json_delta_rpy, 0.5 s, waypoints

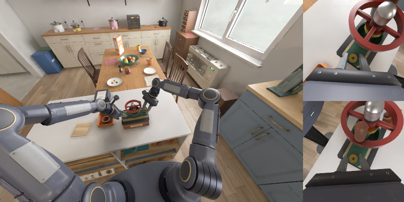R 509 -70 122, -28 49 -83, 86 50 0, 35. L 511 86 122, 27 -48 -84, -87 -49 0, 35. Base. Camera 51 -17 721, 66 -15 -73, -22 -98 0

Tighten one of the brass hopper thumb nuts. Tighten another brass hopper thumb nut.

{"right": {"position": {"x": -0.3, "y": 0.3, "z": -1.1}, "rotation": {"roll": -0.1, "pitch": -0.1, "yaw": 26.2}, "grip": 0.16}, "left": {"position": {"x": -0.1, "y": -0.1, "z": 1.2}, "rotation": {"roll": -0.4, "pitch": -0.4, "yaw": 26.2}, "grip": 0.15}, "base": {"forward": 0.1, "left": 0.1, "turn_left": 0.0}}
